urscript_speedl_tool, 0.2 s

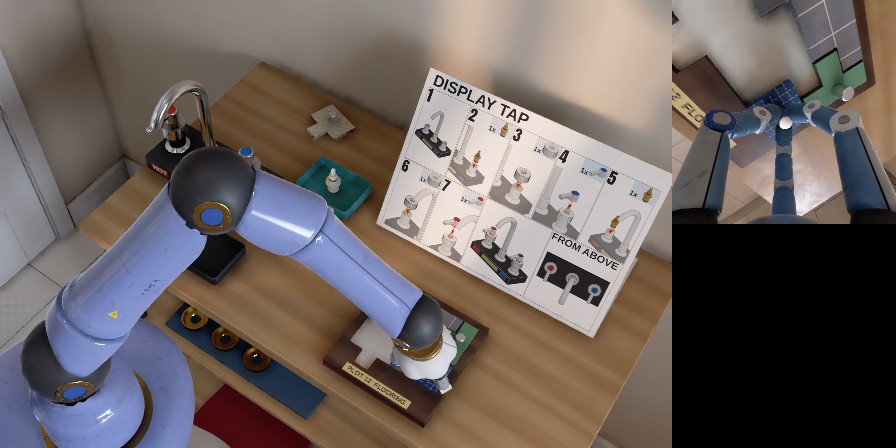R 141 1173 620, 17 95 25, 98 -16 -7, 9, tips 0 -12 144, 11 6 144, -12 7 144. Base. Camera 1212, 0 79 61, 100 0 0

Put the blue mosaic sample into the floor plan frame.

speedl(in_tool([0.003, -0.003, 0.010, 0.00, 0.00, 0.00]), a=5)
rq_move(255)
set_thumb([0.003, -0.040, 0.029])
set_index([0.049, 0.030, 0.040])
set_middle([-0.056, 0.032, 0.047])
set_base([0.000, 0.000, 0.00])
